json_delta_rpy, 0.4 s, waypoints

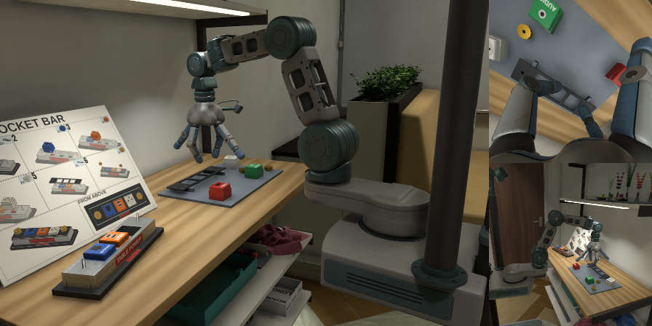R 613 -18 99, 0 1 -100, 1 100 1, 49, tips 0 -34 157, 124 0 139, 0 34 157, -124 0 138. Base. Camera -159 871 392, 56 -78 -26, -82 -58 -2

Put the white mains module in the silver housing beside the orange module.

{"arm": {"position": {"x": 48.8, "y": -159.7, "z": -10.1}, "rotation": {"roll": -0.3, "pitch": -0.4, "yaw": 20.6}, "grip": 0.31, "thumb": {"thumb_x": 0.0, "thumb_y": 0.6, "thumb_z": 0.4}, "index": {"index_x": -0.4, "index_y": 0.0, "index_z": -0.1}, "middle": {"middle_x": 0.0, "middle_y": -0.3, "middle_z": -0.3}, "ring": {"ring_x": 0.2, "ring_y": 0.0, "ring_z": -0.2}}, "base": {"forward": 0.2, "left": 0.0, "turn_left": 0.0}}
